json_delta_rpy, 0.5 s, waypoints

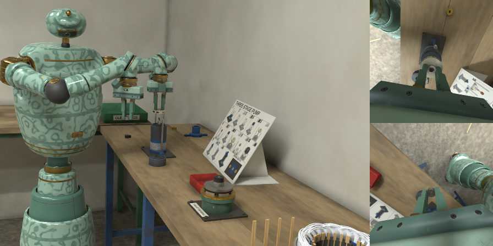R 469 7 1074, 0 0 -100, -90 -44 0, 19. L 368 292 1066, -1 0 -100, 53 85 0, 21. Base. Camera 1722 -1150 1412, -63 75 -20, 76 65 5

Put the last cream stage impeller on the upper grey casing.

{"right": {"position": {"x": -0.2, "y": 0.2, "z": 0.2}, "grip": 0.01}, "left": {"position": {"x": 4.9, "y": -2.3, "z": -35.2}, "rotation": {"roll": -0.1, "pitch": -0.2, "yaw": 0.0}, "grip": 0.13}}
